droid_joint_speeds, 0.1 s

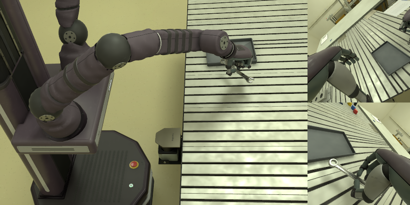R joints -9 46 21 91 -55 21 22, 702 70 57, 5 4 -100, 76 64 7, 0, tips 17 29 122, 17 53 123, 7 36 68, -9 35 60, -23 34 54. L joints 3 -2 0 105 -22 39 2, 553 373 237, 0 0 -100, -100 0 0, 114, tips 15 24 137, 21 -109 141, 4 -109 140, -13 -110 136, -28 -111 118. Torso joints 403. Camera 590 -1045 1056, -14 69 -71, 99 8 -11

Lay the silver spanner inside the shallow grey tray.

[-0.07, 0.43, 0.42, -0.43, -0.09, 0.28, -0.30, 1.00, 0.000, 0.000, 0.000, 0.000, 0.000, 0.000, 0.000, 0.000, 0.000, 0.000, 0.000, 0.000, 0.000, 0.000, 0.000, 0.00, 0.00, 0.00, -0.02, 0.01, 0.02, 0.00, 0.00, 0.000, 0.000, 0.000, 0.000, 0.000, 0.000, 0.000, 0.000, 0.000, 0.000, 0.000, 0.000, 0.000, 0.000, 0.000, -0.007]
